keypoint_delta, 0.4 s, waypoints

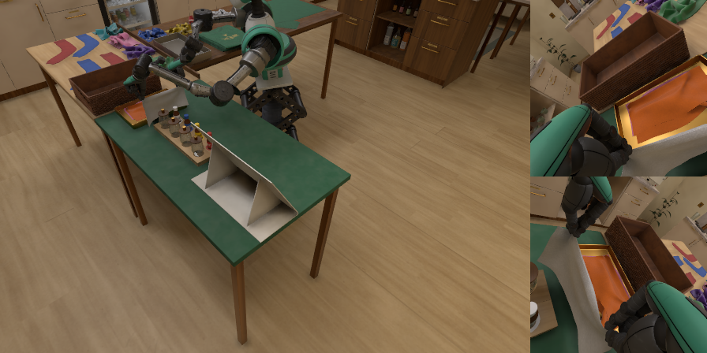R -406 813 1493, 2 100 0, -98 1 17, 0, tips 18 37 122, 25 47 125, 5 35 118, -10 43 56, -22 42 51. L -548 812 1364, 0 100 0, 79 0 -61, 0, tips 16 -44 123, 24 -47 125, 6 -42 123, -10 -43 56, -22 -42 51. Base. Camera 1792, 1 69 72, 100 -2 0

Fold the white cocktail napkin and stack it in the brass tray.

R500518485497501498498501500t501527487i493484492m499497497r500499501l500500500 L493517491499501499499501499t503472484i494515492m498511492r500500500l500500500
